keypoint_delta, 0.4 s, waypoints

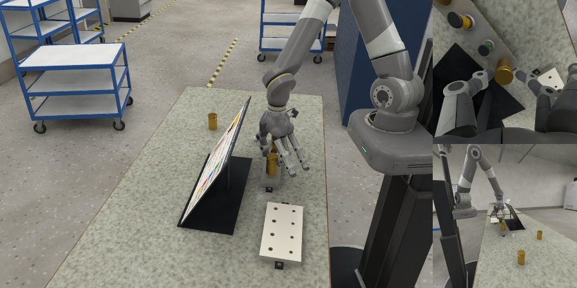R 183 735 1075, 0 100 0, 58 0 -82, 46, tips 0 -36 176, 30 124 157, 0 33 178, -30 124 157. Base. Camera 854, -1 54 84, 100 2 0

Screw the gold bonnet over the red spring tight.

R500500500506500492493500509t500505500i500501500m500495500r500500500 B500500500
